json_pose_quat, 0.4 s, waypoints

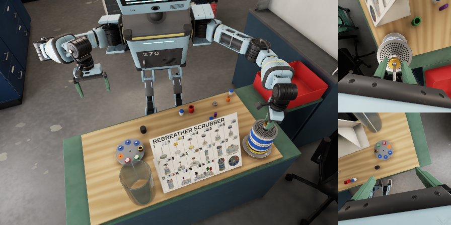R 455 -309 375, 25 3 -97, 14 -99 0, 110. L 622 468 232, 0 -1 -100, -96 27 0, 37. Base. Camera 1186 -2 1084, -63 2 -78, 9 100 -5
{"right": {"position": [0.455, -0.309, 0.375], "rotation": [0.007, -0.989, -0.072, -0.129], "gripper": 0.110}, "left": {"position": [0.622, 0.468, 0.232], "rotation": [0.003, 0.604, -0.797, 0.003], "gripper": 0.037}, "base": [0.000, 0.000, 0.000]}

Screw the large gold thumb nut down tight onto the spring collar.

{"left": {"position": [0.622, 0.468, 0.231], "rotation": [0.003, 0.889, -0.457, -0.001]}}
